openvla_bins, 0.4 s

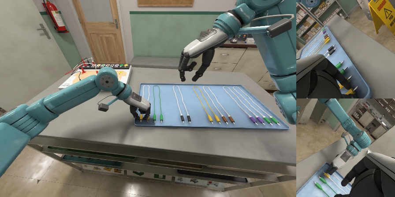R 138 -70 331, 0 74 67, -100 0 1, 10, tips 15 29 124, 15 65 126, 7 43 74. L -30 87 449, 0 73 69, -100 -1 1, 5, tips 15 -32 124, 16 -60 126, 6 -43 74. Base. Head 0 43. Camera 389, 0 -73 -68

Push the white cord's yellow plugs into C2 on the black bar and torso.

128 128 128 128 128 128 27 128 128 128 128 128 128 128 128 128 128 128 128 128 128 128 1 129 126 127 129 131 127 128 128 128 128 128 128 128 128
